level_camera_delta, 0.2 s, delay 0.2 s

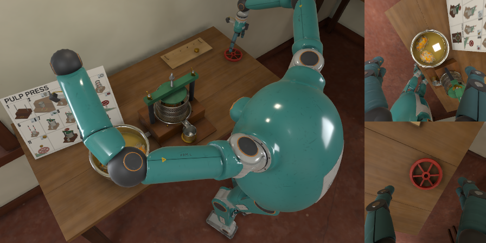R 321 1002 1221, 0 100 0, 48 0 88, 126, tips 0 -74 145, 12 73 146, -12 73 147. L -279 712 492, 0 100 0, -13 0 99, 126, tips 0 88 137, 12 -87 139, -12 -87 139. Base. Camera 1104, 2 83 56, 100 -2 0

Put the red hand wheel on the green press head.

R500537501500500500498t500501500i500498500m500498500 L500500500t500499501i500501500m500501500 B500500500
